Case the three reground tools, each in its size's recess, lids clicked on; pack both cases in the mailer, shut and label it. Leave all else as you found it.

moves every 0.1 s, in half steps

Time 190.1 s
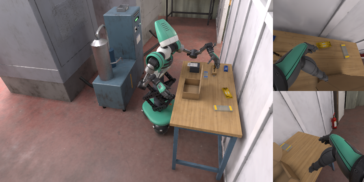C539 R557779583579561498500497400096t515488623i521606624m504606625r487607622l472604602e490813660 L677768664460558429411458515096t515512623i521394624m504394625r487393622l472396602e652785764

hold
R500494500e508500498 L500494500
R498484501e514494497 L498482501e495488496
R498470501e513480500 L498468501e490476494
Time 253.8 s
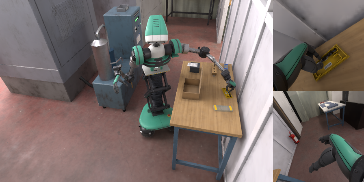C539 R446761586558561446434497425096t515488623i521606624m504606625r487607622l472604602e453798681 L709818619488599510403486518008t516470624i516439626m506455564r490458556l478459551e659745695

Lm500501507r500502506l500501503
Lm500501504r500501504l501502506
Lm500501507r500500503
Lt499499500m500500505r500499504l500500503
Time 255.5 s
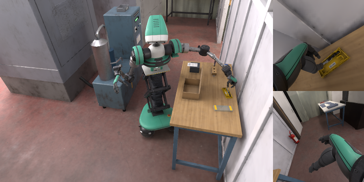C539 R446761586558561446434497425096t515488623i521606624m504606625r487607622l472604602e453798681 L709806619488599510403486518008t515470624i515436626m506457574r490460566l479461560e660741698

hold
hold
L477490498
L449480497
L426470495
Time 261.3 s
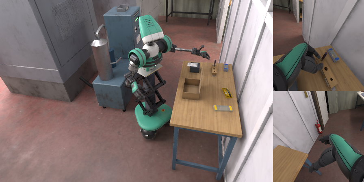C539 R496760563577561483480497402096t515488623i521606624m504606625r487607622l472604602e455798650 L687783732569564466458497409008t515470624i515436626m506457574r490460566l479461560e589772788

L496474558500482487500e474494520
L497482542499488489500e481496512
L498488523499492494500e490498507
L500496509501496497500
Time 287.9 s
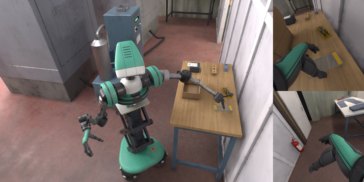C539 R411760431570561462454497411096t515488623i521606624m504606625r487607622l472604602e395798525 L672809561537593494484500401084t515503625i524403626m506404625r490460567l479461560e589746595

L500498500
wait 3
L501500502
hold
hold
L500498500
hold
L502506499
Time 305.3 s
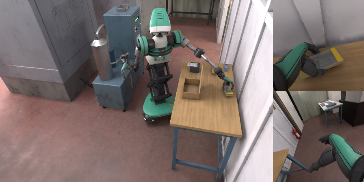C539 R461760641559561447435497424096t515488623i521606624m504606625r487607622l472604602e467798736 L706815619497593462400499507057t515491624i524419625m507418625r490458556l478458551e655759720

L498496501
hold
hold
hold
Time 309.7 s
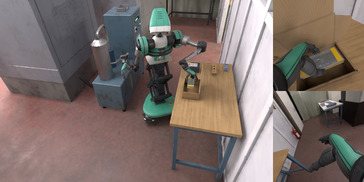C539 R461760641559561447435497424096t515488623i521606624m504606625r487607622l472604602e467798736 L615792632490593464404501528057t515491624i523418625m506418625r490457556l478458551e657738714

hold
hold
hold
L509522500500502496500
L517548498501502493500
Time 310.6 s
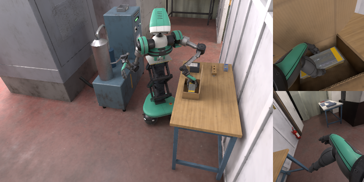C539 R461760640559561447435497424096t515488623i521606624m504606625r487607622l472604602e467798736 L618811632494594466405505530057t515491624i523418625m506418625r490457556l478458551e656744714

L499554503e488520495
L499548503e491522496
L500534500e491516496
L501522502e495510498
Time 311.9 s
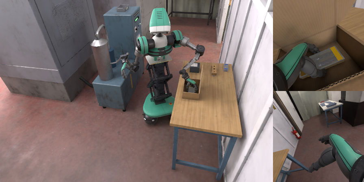C539 R461761641559561447435497424096t515488623i521606624m504606625r487607622l472604602e467798736 L618821632494594465405505530062t517493624i524416625m507416625r490457556l478458551e653749713

Lt500501500i500498500m500498500
Lt500506500i500494500m500494500r500501501l500501501
Lt499510500i500491500m500491500r500501502l500500503
Lt498509500i500494500m500494500r500502506l500501504
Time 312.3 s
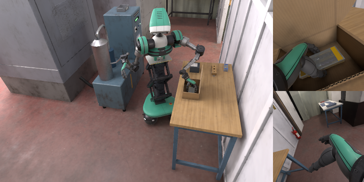C539 R461760641559561447435497424096t515488623i521606624m504606625r487607622l472604602e467798736 L618821632495594465405506530074t517498624i524408625m507409625r490458557l478458553e653749713

L498504501t497507500i500498500r500501504l501502506
Lr500503504
Lt497502500r500502503l500501502
Lt497502500r500501503l500500502
Lt496501500
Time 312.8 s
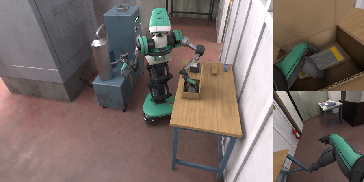C539 R461760641559561447435497424096t515488623i521606624m504606625r487607622l472604602e467798736 L618821631494594465405505530077t516500625i524408625m507408625r490461564l478460558e653749713

hold
Lt496501499r500499501
L499502503t496501499r500499501l501501501
L499486503r500499501
L499466503t496500499r500500501
L501440502t500499500
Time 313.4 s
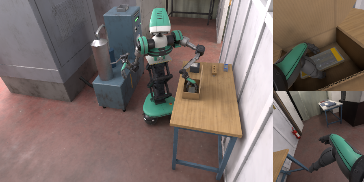C539 R461761641559561447435497424096t515488623i521606624m504606625r487607622l472604602e467798736 L618819632495594465405506530077t513500624i524408625m507408625r490460565l479461560e654748713

L501424502t502498500e513466504
L498414501e513460503
L498414501e510464502
L500426500t501500500e512470505
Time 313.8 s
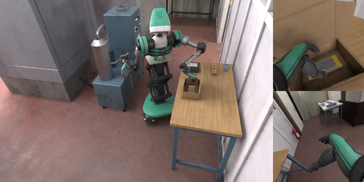C539 R461761641559561447435497424096t515488623i521606624m504606625r487607622l472604602e467798736 L618801632495594465405506530075t514498624i524408625m507408625r490460566l479461560e657740714

L500442500
L500466500
hold
hold
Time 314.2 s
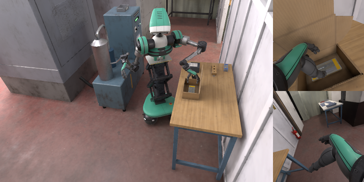C539 R461760641559561447435497424096t515488623i521606624m504606625r487607622l472604602e467798736 L618793632495594466405506530075t515498624i524408625m507408625r490460566l479461560e657737714

hold
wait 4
L493492526500502500500
L488478551500506500500
L487458572499508503500
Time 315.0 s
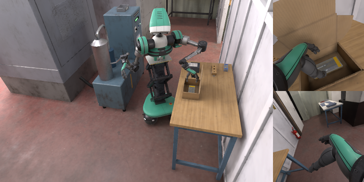C539 R461761640559561447435497424096t515488623i521606624m504606625r487607622l472604602e467798736 L617791637494594466405506532075t515498624i524408625m507408625r490460566l479461560e660737717

L491440579499508503500e533474546
L497424578501508502500e532466549
L501414569501508502500e527464549
L507408562501508502500e526466552
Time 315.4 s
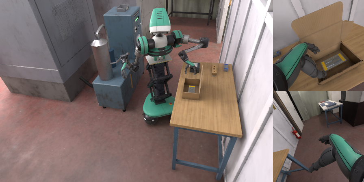C539 R461760641559561447435497424096t515488623i521606624m504606625r487607622l472604602e467798736 L616776652491593465407505537075t515498624i524408625m507408625r490460566l479461560e666731727

L513404556501508502500e523466553
L524402551503508501500e520468557
L533402546501508502500e521470568
L545406540501508502500
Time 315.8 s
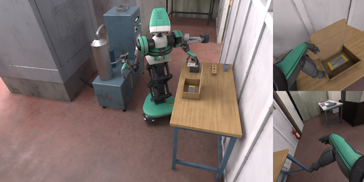C539 R461760641559561447435497424096t515488623i521606624m504606625r487607622l472604602e467798736 L620756663488593466410504543075t515498624i524408625m507408625r490460566l479461560e671724740

L558414534501510502500
L579434518501510502500
L595462506501510502500
L602502493501510502500
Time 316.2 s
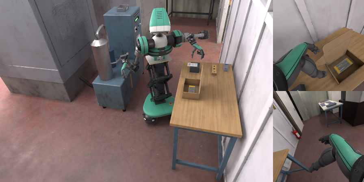C539 R461761641559561447435497424096t515488623i521606624m504606625r487607622l472604602e467798736 L635742668484593468413502549075t515498624i524408625m507408625r490460566l479461560e674724758

L599534483499508503500
L591556476498506501500
L581570474500506500500
L573578472500504500500
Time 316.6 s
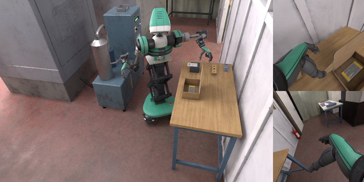C539 R461760641559561447435497424096t515488623i521606624m504606625r487607622l472604602e467798736 L652750664481593469416501554075t515498624i524408625m507408625r490460566l479461560e674727770

L570584471498502501500
L565586469498502501500
L561590471499504498500
L559592470
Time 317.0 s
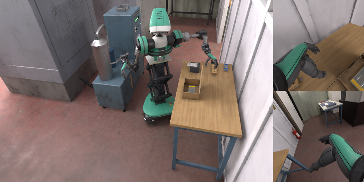C539 R461760641559561447435497424096t515488623i521606624m504606625r487607622l472604602e467798736 L668770657479593470417500556075t515498624i524408625m507408625r490460566l479461560e673729771

L554594470498502501500
L552594469
L551592472500502500500
L542578476
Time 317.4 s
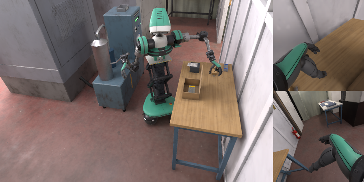C539 R461760641559561447435497424096t515488623i521606624m504606625r487607622l472604602e467798736 L680789651478593470419500558075t515498624i524408625m507408625r490460566l479461560e674732765

L530560480
L514536488
hold
hold
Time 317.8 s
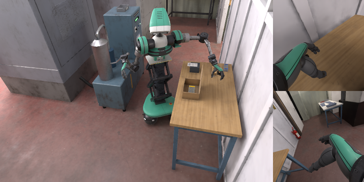C539 R461761641559561447435497424096t515488623i521606624m504606625r487607622l472604602e467798736 L685797649478593470419500558075t515498624i524408625m507408625r490460566l479461560e674734762

L498500501
B499500501
B496503510
B490507527
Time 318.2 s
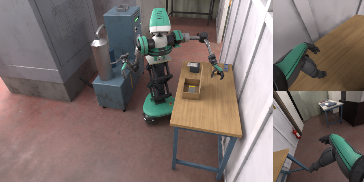C539 R462761640560561448436497423096t515488623i521606624m504606625r487607622l472604602e468798736 L685798651479593470418500557075t515498624i524408625m507408625r490460566l479461560e674734764

B483512545
B478514556
B477515560
B479514557
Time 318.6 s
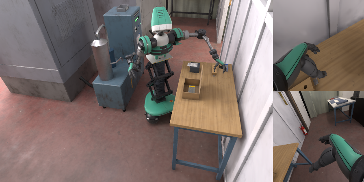C539 R481760639566561456446497416096t515488623i521606624m504606625r487607622l472604602e475798734 L701798678483593467411500546075t515498624i524408625m507408625r490460566l479461560e674734792

B483512545
L496500493500502500500 B489507528
hold
hold
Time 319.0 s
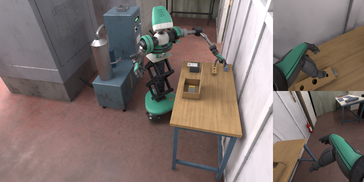C539 R497760640570561463456497410096t515488623i521606624m504606625r487607622l472604602e479798733 L711797703486593465407500537075t515498624i524408625m507408625r490460566l479461560e672734810

hold
hold
hold
hold
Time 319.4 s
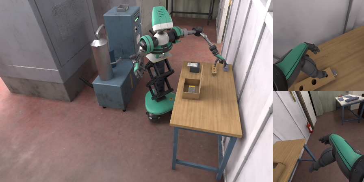C539 R497761639570561464456497410096t515488623i521606624m504606625r487607622l472604602e479798733 L711798703486593465407500537075t515498624i524408625m507408625r490460566l479461560e672734809

hold
hold
L518504513t500496500i500502500m500502500
L540510534t500495500i500505500m500505500
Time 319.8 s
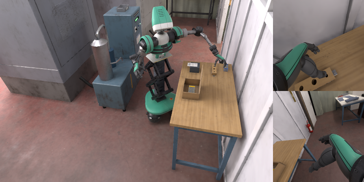C539 R496761639570561464456497410096t515488623i521606624m504606625r487607622l472604602e479798733 L712798703486593465407500537074t515498624i524408625m507408625r490460566l479461560e672734810

L561518554
L573520564t500490500i500504500m500504499r500500499l500500499
L580522569t500499500i500501500m500501500r499500500
L580522569
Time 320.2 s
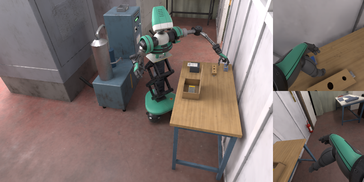C539 R497760639570561463456497410096t515488623i521606624m504606625r487607622l472604602e479798733 L726802716486593465407500537061t515490624i524413625m507414625r490460565l479461559e671733814

L580524569r500500501
L576520565
L561516554
L544512538
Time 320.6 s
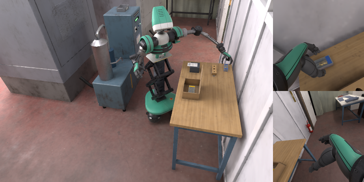C539 R497760639570561464456497410096t515488623i521606624m504606625r487607622l472604602e479798733 L740806728486593465407500537065t515493624i524413625m507413625r490460566l479461559e671734814

L523506519l500500501
hold
hold
L500500500
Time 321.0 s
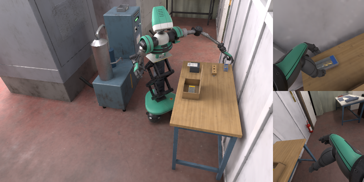C539 R497761639570561464456497410096t515488623i521606624m504606625r487607622l472604602e479798733 L744807732486593465407500537065t515493624i524413625m507413625r490460566l479461560e671734813

hold
hold
L497518499t500498500i500502500m500502500
L495536496t500493500r500500499l500500499
L496546493t500498500r499500500
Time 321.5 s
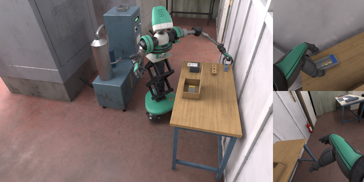C539 R496760639570561463456497410096t515488623i521606624m504606625r487607622l472604602e479798733 L744811731486593465407500537062t515491624i524415625m507414625r490460566l479461560e672735812

L496544493
L497540495
L498534496
L499520498r501500500l501500500
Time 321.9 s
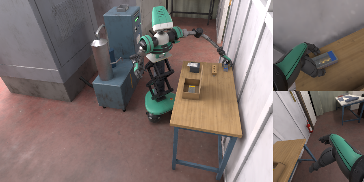C539 R497761639570561464456497410096t515488623i521606624m504606625r487607622l472604602e479798733 L744820730486593465407500537061t515491624i524415625m507415625r489460566l478461559e672738809

L499506498
hold
hold
hold
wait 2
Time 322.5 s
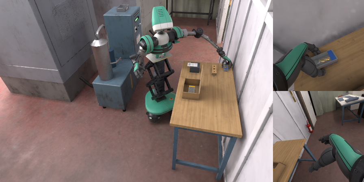C539 R497760639570561463456497410096t515488623i521606624m504606625r487607622l472604602e479798733 L743820730486593465407500537061t515491624i524415625m507415625r491460566l479461559e672739808

L501498502
hold
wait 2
Lt500494500i500505500m500505500
hold
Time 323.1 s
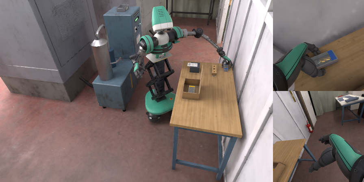C539 R497760639570561463456497410096t515488623i521606624m504606625r487607622l472604602e479798733 L744820730486593465407500537061t515491624i524415625m507415625r491460566l479461559e672739808

Li500505500m500505500
Lt500496500i500505500m500505500
Lt500496500i500505500m500505500
Li500505500m500505500
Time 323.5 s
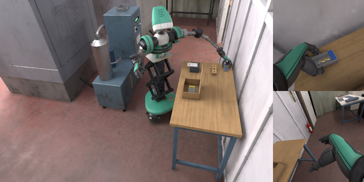C539 R497760639570561463456497410096t515488623i521606624m504606625r487607622l472604602e479798733 L744820730486593465407500537047t515484624i524422625m507422625r491460566l479461559e672739808

Lt500496500i500505500m500505500
Lt500501500i500505500m500505500
Lt501500500i500501500m500501500
Lt501487498i499506499m499506498r500499499l500500499
Lt502472494i499511497m499511496r500500497l500500498
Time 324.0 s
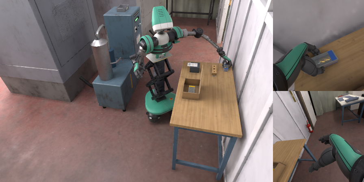C539 R497760639570561464456497410096t515488623i521606624m504606625r487607622l472604602e479798733 L744820730486593465407500537041t515483624i524427625m506427625r491460566l479461559e672739808

Lt503463489i498517495m499516494l501500497
Lr500500497
Lt503464488i498518495m500517494r500500497l501499497
hold
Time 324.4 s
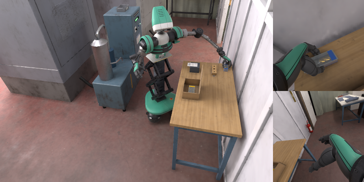C539 R497760639570561464456497410096t515488623i521606624m504606625r487607622l472604602e479798733 L743820730486593465407500537038t515481624i523427625m506427625r491460562l480461555e672739808

Lr499500497l500500498
Lr499500497l500500498
L497486499
L494462496r500499497l500499498
L472446489500500500500
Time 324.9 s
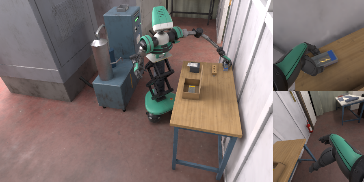C539 R497761639570561464456497410096t515488623i521606624m504606625r487607622l472604602e479798733 L743817730486593465407500537038t514481624i523427625m507427625r490460558l479460553e672737810

L434444480
L406452469r500499499l500499499
L397456465
L396460463
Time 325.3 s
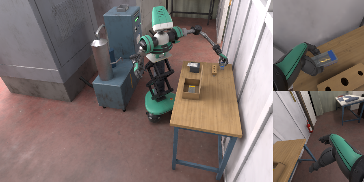C539 R497760639570561463456497410096t515488623i521606624m504606625r487607622l472604602e479798733 L726808724487593466407500536038t514481624i523427625m507427625r490459557l478459551e670732818

L393462462t505465488r500498499
L393466462
L392468461501500502500
L392470461
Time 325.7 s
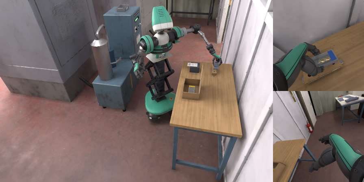C539 R497760639570561463456497410096t515488623i521606624m504606625r487607622l472604602e479798733 L704801716487593466407500536038t514481624i523427625m507427625r490457556l478459551e668730821

L393470458
L393474458500500500500
L392476456
L392478456
